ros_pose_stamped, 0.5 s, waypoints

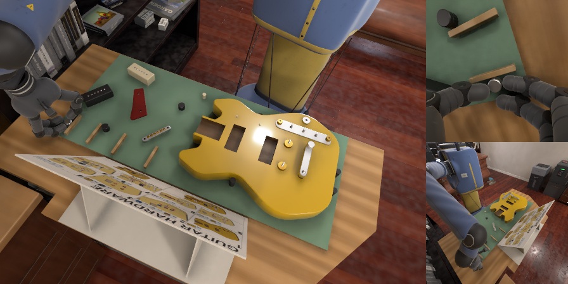R 965 -333 15, -20 4 -98, 96 -21 -21, 12, tips 0 -22 159, 15 17 160, -15 10 160. Base. Camera 1154 244 716, -47 -24 -85, -56 82 8
pose: {position: {x: 0.9653, y: -0.3333, z: 0.0154}, orientation: {x: -0.775, y: -0.623, z: 0.068, w: 0.080}}
gripper: {position: 0.0124}
thumb: {thumb_x: 0.0000, thumb_y: -0.0217, thumb_z: 0.1585}
index: {index_x: 0.0152, index_y: 0.0167, index_z: 0.1602}
middle: {middle_x: -0.0152, middle_y: 0.0096, middle_z: 0.1602}
base: {forward: 0.0000, left: 0.0000, turn_left: 0.000}

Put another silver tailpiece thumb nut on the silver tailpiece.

pose: {position: {x: 0.9658, y: -0.3329, z: 0.0245}, orientation: {x: -0.775, y: -0.623, z: 0.068, w: 0.080}}
gripper: {position: 0.0000}
thumb: {thumb_x: 0.0000, thumb_y: -0.0132, thumb_z: 0.1554}
index: {index_x: 0.0152, index_y: 0.0105, index_z: 0.1578}
middle: {middle_x: -0.0152, middle_y: 0.0052, middle_z: 0.1580}
